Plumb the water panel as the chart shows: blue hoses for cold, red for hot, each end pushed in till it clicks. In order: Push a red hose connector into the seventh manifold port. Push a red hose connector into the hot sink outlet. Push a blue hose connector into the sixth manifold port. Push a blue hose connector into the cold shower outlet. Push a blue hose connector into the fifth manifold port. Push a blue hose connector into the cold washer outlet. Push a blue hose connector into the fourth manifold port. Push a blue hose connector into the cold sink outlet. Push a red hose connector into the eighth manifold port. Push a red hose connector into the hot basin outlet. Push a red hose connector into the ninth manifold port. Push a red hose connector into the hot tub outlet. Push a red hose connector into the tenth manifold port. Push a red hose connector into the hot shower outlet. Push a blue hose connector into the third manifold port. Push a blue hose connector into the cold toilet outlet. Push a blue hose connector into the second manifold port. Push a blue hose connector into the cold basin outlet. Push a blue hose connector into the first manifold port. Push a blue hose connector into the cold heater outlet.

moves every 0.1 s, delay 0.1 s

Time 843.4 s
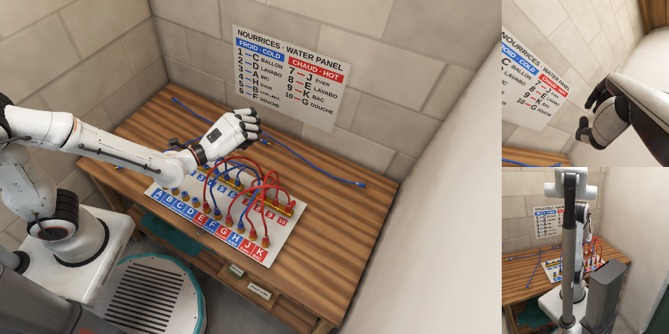C554 R498689422571556543547417531009t524544655i525589656m509561605r486558594l470555585e369610354

R490526550512510515500
R488530552510510516500
R488532552509510515500
R487532551508510514500
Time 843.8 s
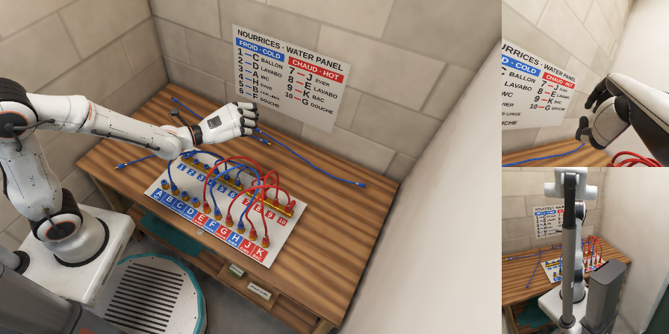C554 R493701443563565544569428507009t524544655i525589656m509561605r486558594l470555585e376611363

R486532551506510514500
R485532552506512514500
R485533551506513513500
R485534549506513512500
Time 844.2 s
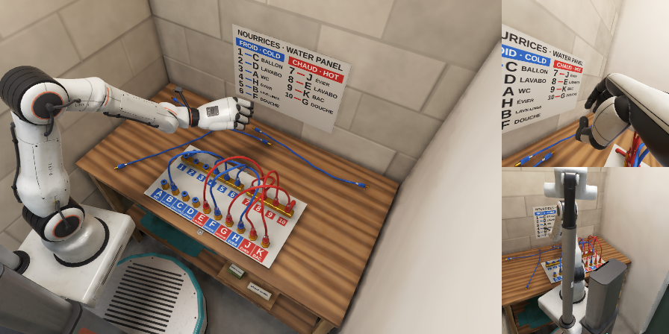C554 R487716466555573541583445486009t524544655i525589656m509561605r486558594l470555585e382617380

R484535548506514512500
R482536545505515512500
R480537543505515513500
R478539539505515513500
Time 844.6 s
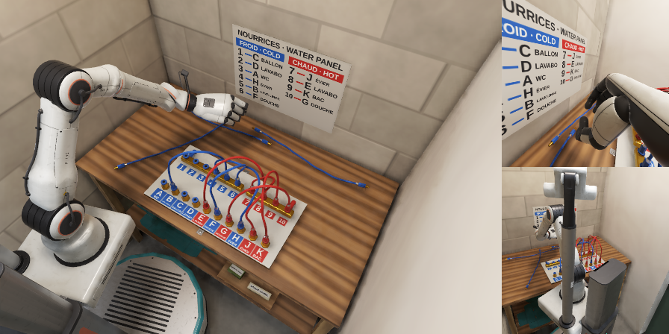C554 R479732486550579536585463464009t524544655i525589656m509561605r486558594l470555585e385628400

R478539535504514512500
R477540531503513511500
R475542529503513512500
R477541525502511511500
